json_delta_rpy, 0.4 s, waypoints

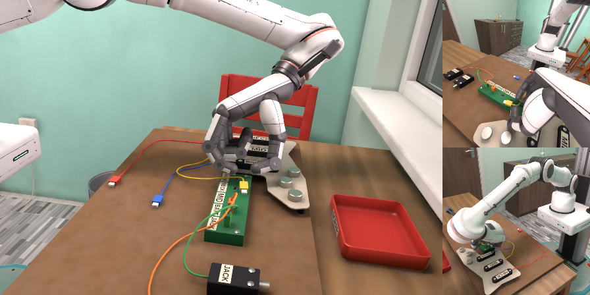R 662 45 814, 9 -45 -89, -97 -22 1, 9, tips 24 45 155, 25 88 157, 9 62 105, -14 57 94, -30 55 84. Base. Camera 691 -515 1106, -12 91 -40, 99 15 6

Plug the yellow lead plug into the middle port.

{"arm": {"position": {"x": 1.0, "y": -17.8, "z": -10.4}, "rotation": {"roll": -0.1, "pitch": 0.0, "yaw": 0.6}, "thumb": {"thumb_x": 0.0, "thumb_y": 0.2, "thumb_z": 0.4}, "index": {"index_x": -0.1, "index_y": -0.5, "index_z": -0.1}, "middle": {"middle_x": -0.5, "middle_y": 0.1, "middle_z": -0.3}, "ring": {"ring_x": 0.0, "ring_y": 0.1, "ring_z": 0.0}, "little": {"little_x": 0.3, "little_y": -0.1, "little_z": 0.0}}, "base": {"forward": 0.2, "left": 0.0, "turn_left": 0.0}}
